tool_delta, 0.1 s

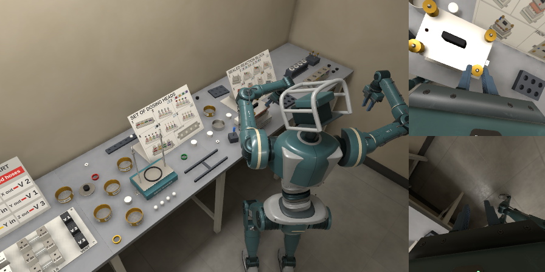R 943 1073 1316, 0 100 0, 23 0 -97, 33. L 396 1126 1414, -34 90 28, 61 -2 79, 23. Base. Camera 2094, 0 71 71, 100 0 0

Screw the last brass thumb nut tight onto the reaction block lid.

R500500500500500500500 L501499500500500500510 B500500500
